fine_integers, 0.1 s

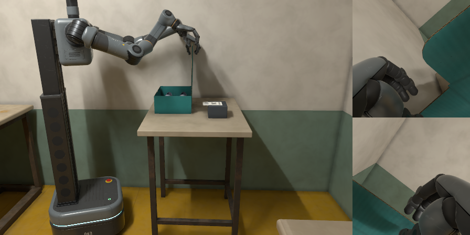R 727 -59 1216, 28 -10 -96, 91 -31 29, 23, tips 17 27 124, 25 67 124, 6 67 125, -14 67 121. L 802 174 1142, 7 11 -99, -99 13 -5, 30, tips 16 -23 123, 26 -70 125, 6 -70 124, -15 -70 121. Base. Camera 209 -1752 1318, 22 92 -31, 97 -24 -1
72739,-5934,121598,23467,16834,2510,2324,1668,2748,12360,2539,6747,12442,560,6698,12469,-1438,6705,12073,80223,17449,114244,-19941,22676,579,3020,1639,-2349,12321,2563,-7011,12452,560,-7026,12426,-1468,-7034,12069,0,0,0

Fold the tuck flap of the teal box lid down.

72672,-5904,119374,23470,16834,2507,2066,1648,2888,12373,2541,6674,12442,560,6598,12469,-1438,6405,12073,80240,17440,114245,-19937,22676,579,3026,1625,-2393,12326,2547,-7034,12455,560,-7035,12422,-1503,-7023,12074,2,0,-3
